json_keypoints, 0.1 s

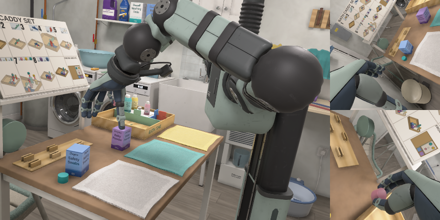R 474 -359 168, 0 -1 -100, 100 -7 0, 17, tips 13 23 104, 21 53 105, 4 53 105, -8 36 47. L 408 276 285, 0 0 -100, -76 64 0, 81, tips 13 10 103, 18 -89 104, 3 -89 105, -11 -90 102. Base. Camera 309 889 480, -4 -97 -25, -99 1 12
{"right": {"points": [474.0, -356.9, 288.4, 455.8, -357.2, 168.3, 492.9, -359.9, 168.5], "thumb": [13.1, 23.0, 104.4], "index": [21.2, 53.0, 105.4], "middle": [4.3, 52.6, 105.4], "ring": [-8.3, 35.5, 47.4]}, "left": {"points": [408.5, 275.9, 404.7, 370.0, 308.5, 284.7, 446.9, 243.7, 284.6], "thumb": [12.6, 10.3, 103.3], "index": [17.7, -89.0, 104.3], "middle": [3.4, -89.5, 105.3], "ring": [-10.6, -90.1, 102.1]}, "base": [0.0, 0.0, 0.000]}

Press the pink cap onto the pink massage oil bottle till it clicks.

{"right": {"points": [456.9, -393.7, 289.7, 445.8, -393.3, 169.7, 468.1, -397.1, 169.8], "thumb": [15.9, 50.5, 93.2], "index": [17.6, 37.4, 99.5], "middle": [4.3, 38.9, 99.2], "ring": [-8.3, 36.1, 46.9]}, "left": {"points": [408.5, 275.9, 404.7, 370.0, 308.5, 284.8, 447.0, 243.7, 284.7]}, "base": [0.0, -0.1, 0.000]}
